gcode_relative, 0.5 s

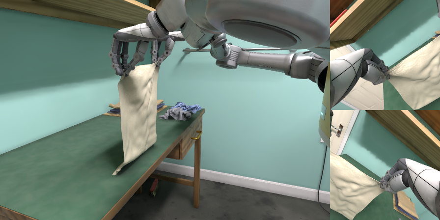R 681 -16 1142, 38 2 -93, 93 3 38, 0, tips 18 48 133, 27 54 136, 6 50 135, -11 51 131. L 681 208 1130, 38 -1 -93, -93 3 -38, 0, tips 18 -45 134, 26 -56 136, 7 -53 136, -11 -51 131. Base. Camera 340 742 1171, 37 -90 -25, -93 -38 -1

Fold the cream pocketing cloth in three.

T1 G91 G1 X-14.3 Y0.2 Z-9.1 A0.0 B0.0 C0.0 S0.5
T2 G91 G1 X-13.8 Y0.2 Z-8.3
